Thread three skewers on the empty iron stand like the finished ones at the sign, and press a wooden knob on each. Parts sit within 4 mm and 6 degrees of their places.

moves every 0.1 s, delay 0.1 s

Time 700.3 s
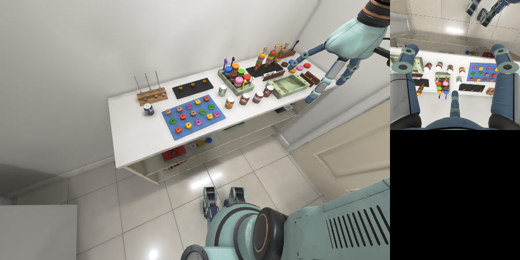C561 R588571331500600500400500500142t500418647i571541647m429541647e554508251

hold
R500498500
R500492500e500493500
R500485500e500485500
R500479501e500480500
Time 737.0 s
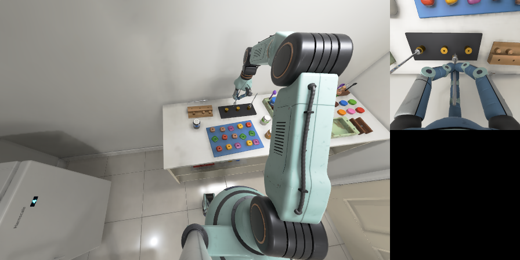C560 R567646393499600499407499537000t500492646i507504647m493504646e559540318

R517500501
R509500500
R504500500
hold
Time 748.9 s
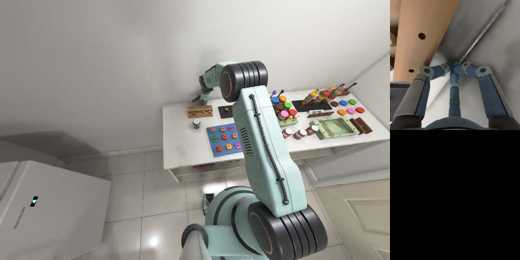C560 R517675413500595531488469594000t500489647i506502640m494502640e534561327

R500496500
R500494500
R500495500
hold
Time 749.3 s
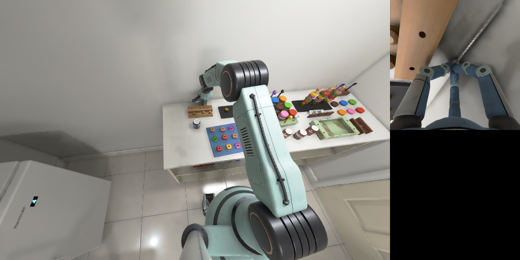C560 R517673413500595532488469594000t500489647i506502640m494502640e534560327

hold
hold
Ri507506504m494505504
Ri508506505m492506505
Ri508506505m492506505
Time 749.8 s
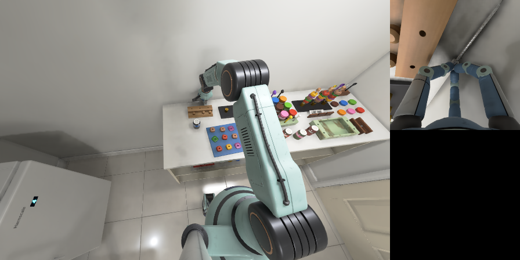C560 R517673413500595531488469594004t500489647i509504642m492504642e534559327

Ri506504504m494504504
Rm496502502
hold
hold
hold
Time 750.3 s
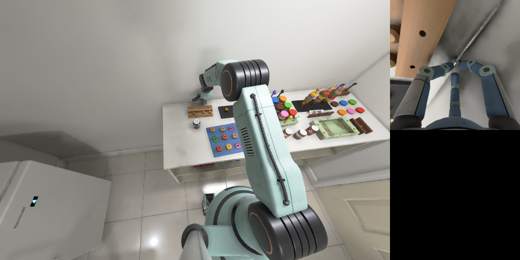C560 R517673413500595531488469594017t500489647i516509647m484509647e534559327

hold
Rt500498500i504502500m497502500
hold
hold
Ri501501500
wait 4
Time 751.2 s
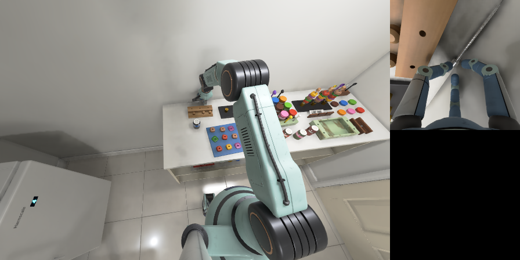C560 R517673413500595531488469594023t500487647i520512647m481511647e534559327

hold
R500500500497501500500
R499501499495501499500
R499503499496501499500
R499503500
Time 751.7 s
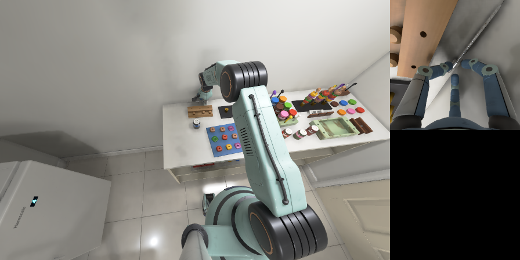C560 R517673413501596527489473596023t500487647i520512647m481511647e533561327

R499504501
R500504500
R500504500
hold
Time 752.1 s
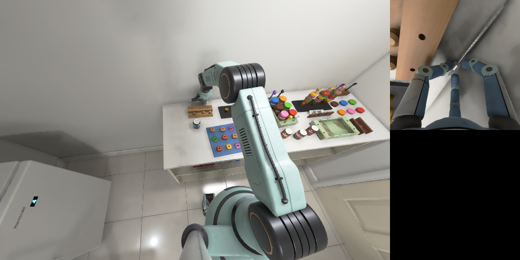C560 R517675413502596526489474596023t500487647i520512647m481511647e533563328

R500501500
R500501500
hold
hold
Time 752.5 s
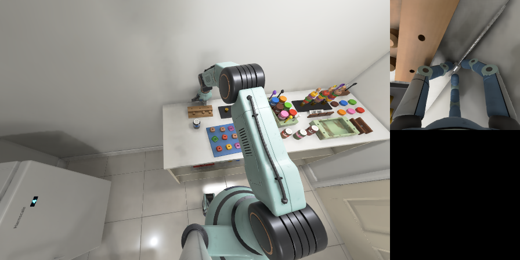C560 R517676413502596526489474596023t500487647i520512647m481511647e533563328

hold
hold
R500501500
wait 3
R500501500
hold
R500501500
Rt500499500
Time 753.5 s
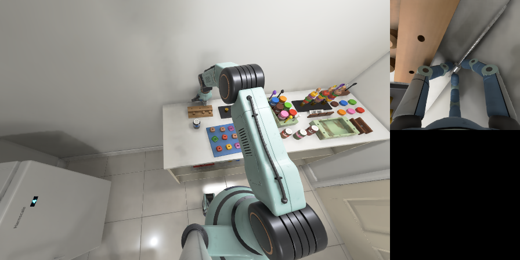C560 R517676413502596527489474596023t500487647i519512647m481511647e533563328

Ri501499499
Rt500498500
Ri502499499
Rt500498501
Ri500500501
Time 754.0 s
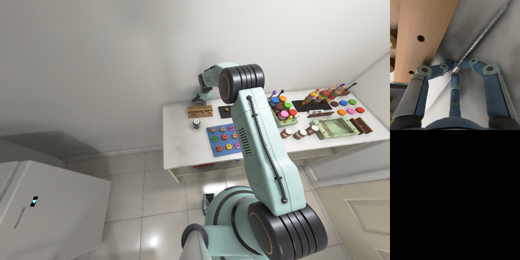C560 R517676413502596527489474596023t500486646i520511646m481511647e533564328

Rt500499501
Rt500500501
Ri499500500
hold
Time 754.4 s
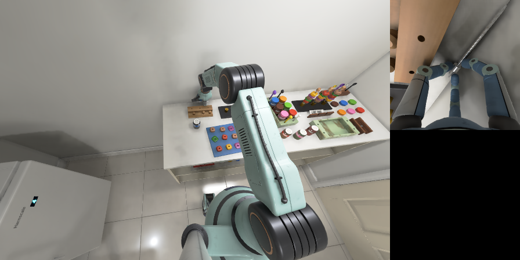C560 R517676413502596526489474596023t500487647i520511647m481511647e533564328

Rt500499501i499500500
Rt500498501
Rt500497501
Ri497499500m503499500
Rt500496500
Ri498498501
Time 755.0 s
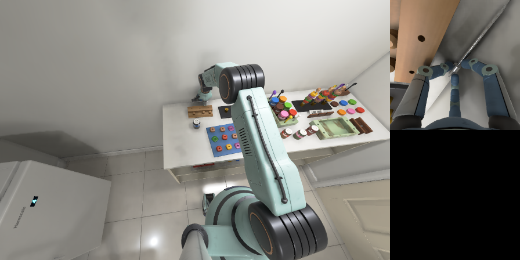C560 R517676413502596526489474596022t500487647i519511647m481511647e533563328

Ri498498500m502498500
Ri498498501m502498501
Rt500499501i498498500m502498500
Rt500502500i498498500m503499500
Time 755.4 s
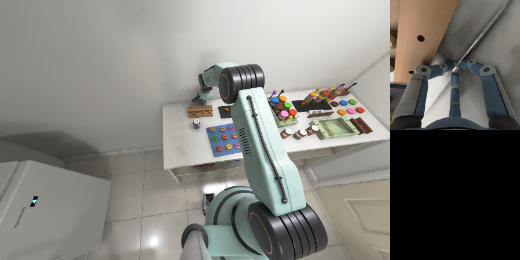C560 R517676413502596527489474596019t500485646i517510647m484509647e533564328

Rt500504500i498498500m503499500
Rt500504500i498498500m503499500
Rt500504500m502498500
Rt500502500m502497500
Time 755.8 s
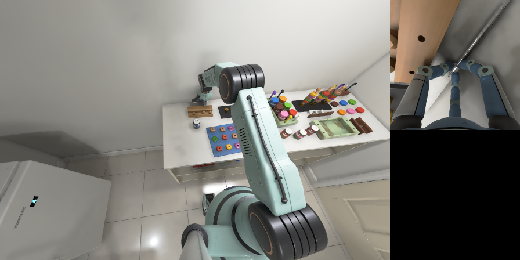C560 R517676413502596527490474596015t500487647i516509648m486509647e533563328

Rt500501500
Rt500499499m501496500
Rt500498499m504493499
Rt500498498
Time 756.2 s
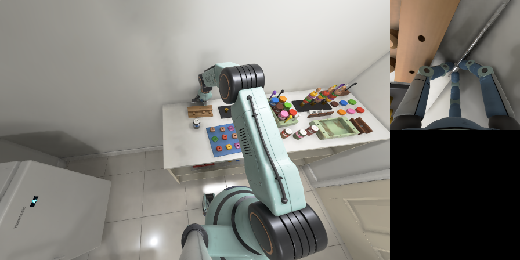C560 R517676413502596527490474596015t500487647i515509648m487508648e533563328

Rm506493498
Rm509494496
Rt500503500m510495495
Rt500505501m509497496
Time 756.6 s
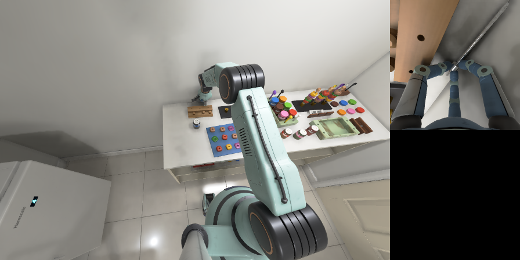C560 R517676413502596527489474596014t500484646i515508648m489504648e533563328

hold
Rt500503500i494497499m506497496
Ri491496497m508495496
Rt500503498m508495495
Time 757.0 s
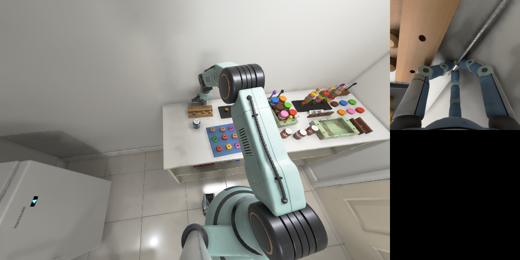C560 R517676413502596527489474596013t500486648i516509649m491506648e533563328

Rt500504497
hold
Rt500505496
Rt500506497
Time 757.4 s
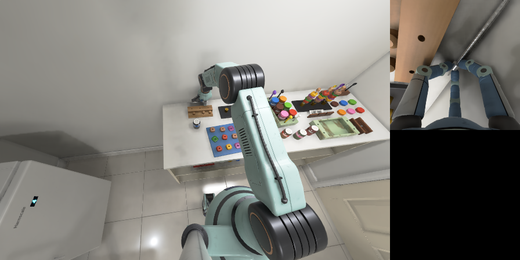C560 R517676413502596527489474596012t500486646i515508649m491505647e533563328

hold
hold
hold
R500500500
hold
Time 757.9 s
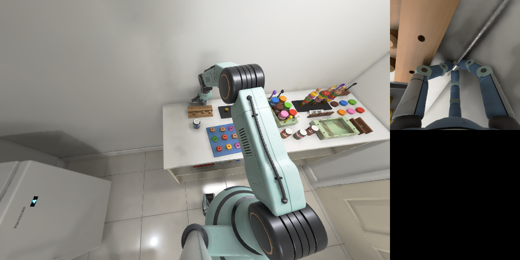C560 R517676413502596527489474596012t500486646i515508649m491506647e533563328

R500499500
hold
R500498500
R500498500
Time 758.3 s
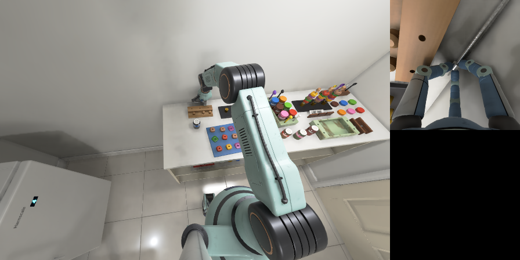C560 R517675412502596526489474596011t500487646i515508649m491505647e533563328

R500498500
hold
hold
R500502500t500494504i497498499m503498498
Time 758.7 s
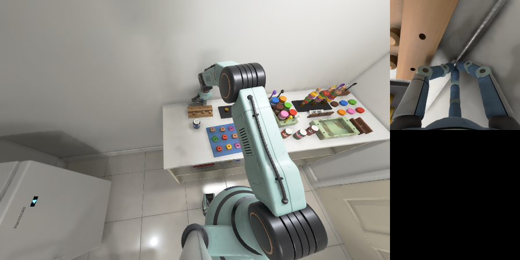C560 R517674413502596527489474596003t500490644i510507647m495503645e533562328

Ri499498499m503497498
Rt500492505i500498500
Rt500493503i499497499
Rt500497501
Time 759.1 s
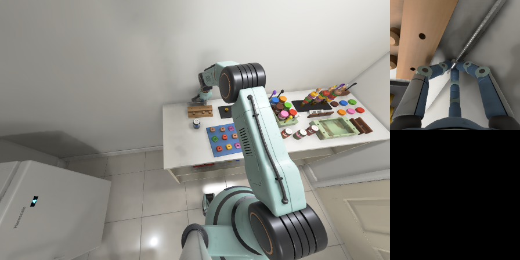C560 R517674413502596527490474596007t500483649i510506647m495502645e533562328

Rt500502499
R500501499i500498500m500499500
R500500499t500504498
R500499500t500505498
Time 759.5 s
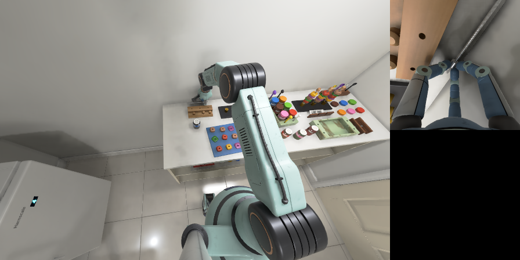C560 R517674413502596527490474596007t500482649i511506647m495502645e533562328

R500498500t500506497
R500498500t500506497i495499498m505498497
hold
Rt500501500
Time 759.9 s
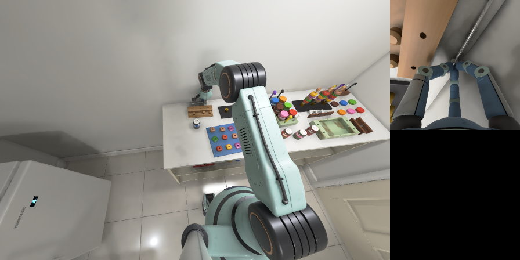C560 R517673412502596527490474596002t500488646i510505647m496501644e533562327

Rt500499501
hold
Rt500499500
R500500500i501501500m497503502
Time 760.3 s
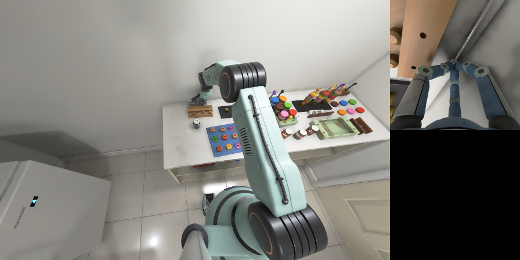C560 R517673413502596527489474596002t500487647i509505647m497501644e533562327

Rm499502500
hold
Ri501501500m499501500
Ri501501500
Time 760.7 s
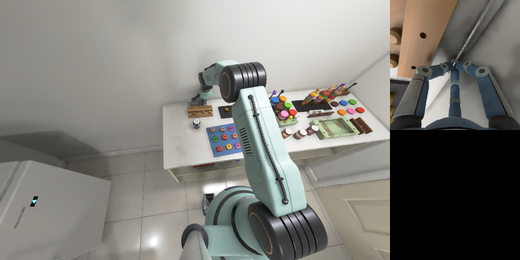C560 R517673412502596527489474596004t500487646i510506647m495503644e533562327

Ri501501500
Ri501501500m498501500
Ri502501500
hold
Rm498501500
Ri502501500
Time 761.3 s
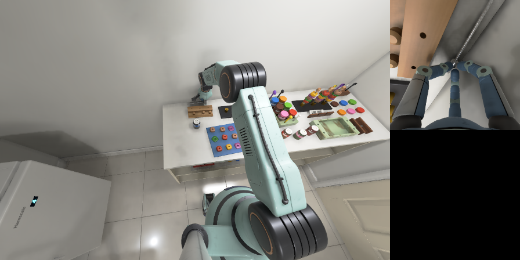C560 R517673412502596527489474596008t500487646i513507647m493504644e533562327

hold
Rm499501500
Ri505503499m494503501
hold
Ri505503500m494504501
Rm493504502
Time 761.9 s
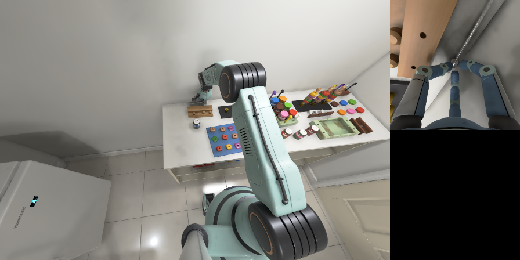C560 R517673412502596527489474596015t500487646i516510646m488507645e533562327

Rm494504502
Rm495503501
hold
hold
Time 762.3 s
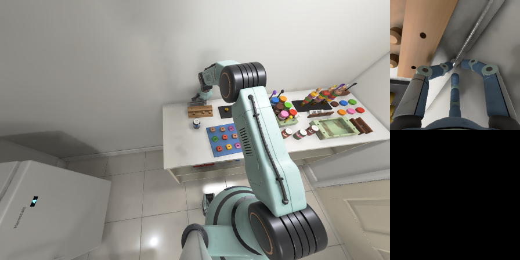C560 R517673412502596527489474596022t500487646i519511646m481511647e533562327

hold
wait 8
R498500498498497500500
R497500497496495500500
R498502497
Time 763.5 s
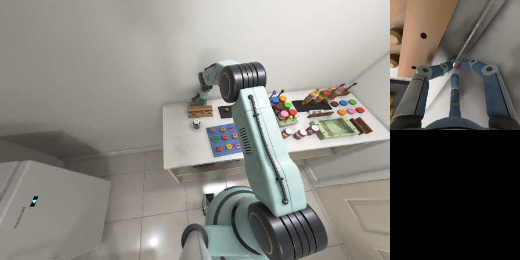C560 R516673412501597526488475596023t500487646i519511646m480512646e533562328

R499504498499499500500
R500504500
R500504500
R500503500
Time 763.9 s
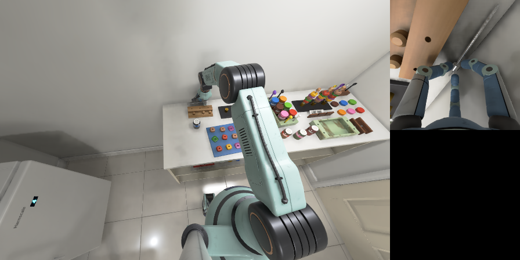C560 R516675411500597523485477596023t500487646i519511646m480512646e533563328

R500502500
hold
hold
hold
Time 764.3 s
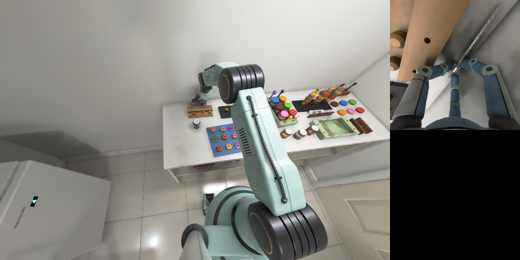C560 R516676411500597523485477596023t500487646i519511646m480512646e533564328

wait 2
Ri497499500m503498500
hold
Ri498498500
Ri498498500m503499500
Ri498498500m503499500
Ri497499500m503498500
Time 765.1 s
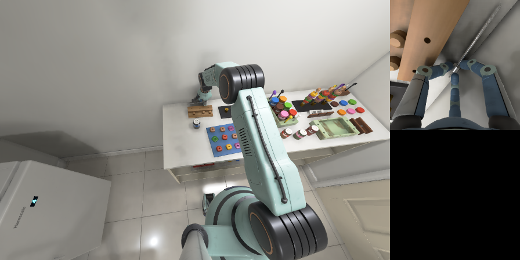C560 R516676411500597523485477596019t500487646i517510646m483510647e533564328

Ri497499500m503498500
Ri498499500
hold
Rm502498499
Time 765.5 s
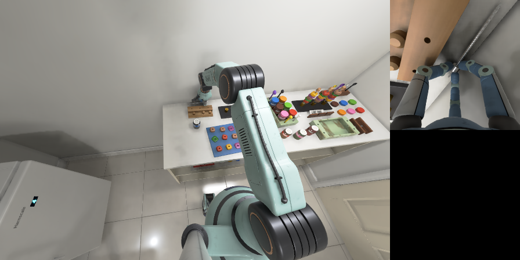C560 R516676411500597523485477596015t500487646i514508647m486508647e533564328

Rm503498499
Rm503497499
hold
R501501500
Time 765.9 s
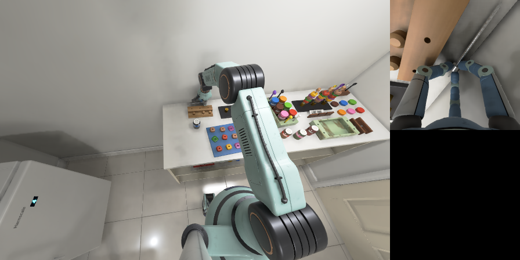C560 R516676411500597523485477596014t500486646i514508647m487507647e533564328

R502501500i499499500m501499499
R503501501t500501501m501500500
R504500501i498499500m500501500
R506500501i497499500m499502500
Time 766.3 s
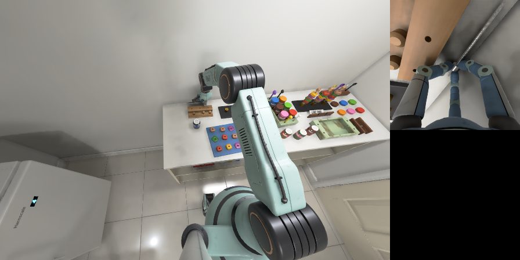C560 R516676411500597523485477596013t500486647i514508647m488507646e533564328

R507501501t500501499m498502500
R508501501
R508501501t500499499i501499499m500499500
R508500502t500499499i503500500m501499500
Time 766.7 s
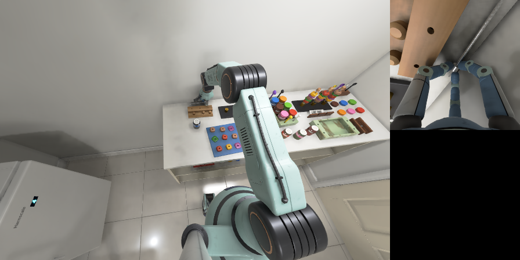C560 R519676412500597523485477596014t500487647i513508647m486509647e535563328

R508500502t500499499
R508500501i502500500
R507500501i500500499
R506500501t500501501i498499499
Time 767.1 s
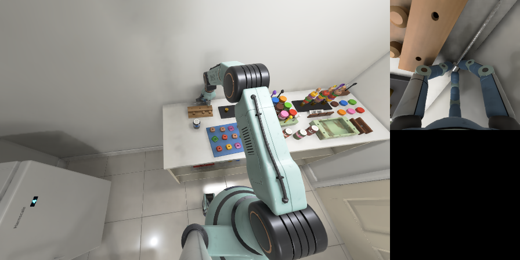C560 R523676412500597523485477596016t500486646i515508647m487508647e537563329

hold
Ri498500500
R500500500t500501500i497500500
R501500500i497500500
